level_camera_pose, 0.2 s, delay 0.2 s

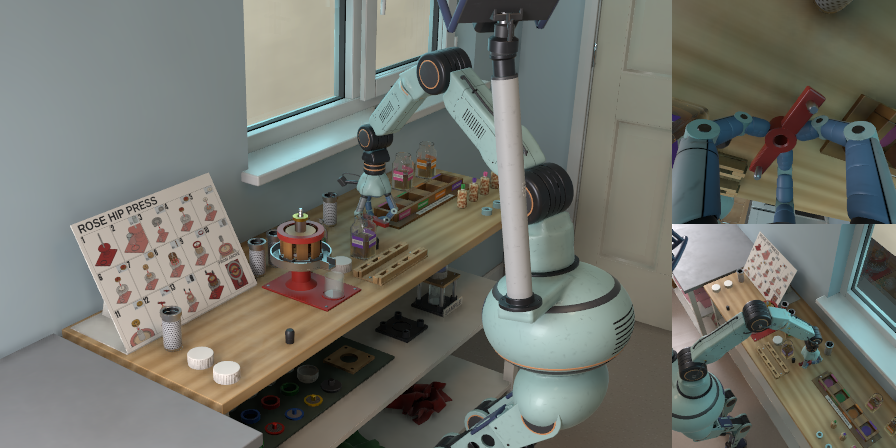R 112 1002 2376, 0 100 0, 69 0 72, 26, tips 0 -25 133, 16 11 132, -16 10 131. Base. Camera 1041, 0 39 92, 100 -1 0
R528750844500600500569500572026t500500500i500500500m500500500 B500500500

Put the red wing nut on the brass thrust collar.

R521727833500600500531500595011t500512494i491489492m508492495
